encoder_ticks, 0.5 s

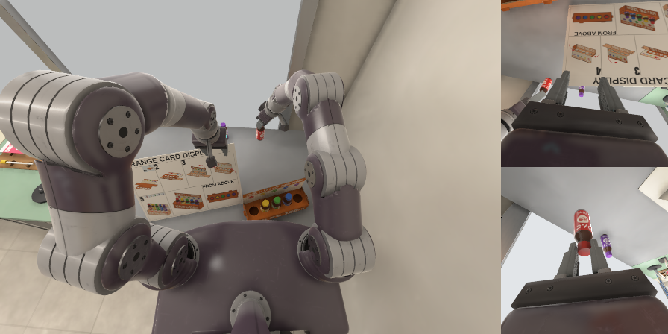R joints -6 54 4 79 30 28 -64, 615 -75 199, 29 27 -92, -71 70 -2, 25. L joints -17 -3 30 113 -5 28 18, 393 100 315, 21 -2 -98, 5 100 -1, 54. Torso joints 830. Base. Camera 9 -2 869, 50 -2 -87, -4 -100 0
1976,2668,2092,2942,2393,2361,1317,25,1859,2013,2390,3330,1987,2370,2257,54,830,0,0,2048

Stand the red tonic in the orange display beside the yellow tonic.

1959,2395,2150,3188,2455,2390,1128,12,1859,2014,2390,3330,1986,2370,2258,54,830,0,0,2048
